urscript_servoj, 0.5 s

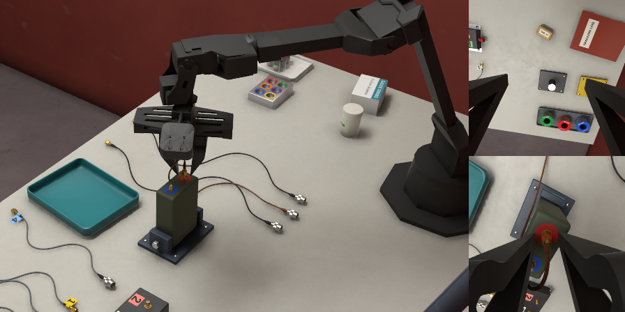R joints 43 28 67 0 87 -72, 417 -140 957, -2 -2 -100, -91 -42 2, 19. L joints -2 -1 77 4 106 -2, 397 470 1119, -3 -7 -100, 1 100 -7, 66. Camera -73 715 1734, 34 -72 -60, -88 -47 6
servoj([0.7454, 0.4825, 1.1726, -0.0007, 1.5103, -1.2600]) # right
rq_move(180) # right
servoj([-0.0383, -0.0217, 1.3476, 0.0680, 1.8522, -0.0326]) # left
rq_move(0) # left

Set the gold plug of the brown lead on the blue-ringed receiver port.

servoj([0.7452, 0.4861, 1.1750, -0.0026, 1.5047, -0.3813]) # right
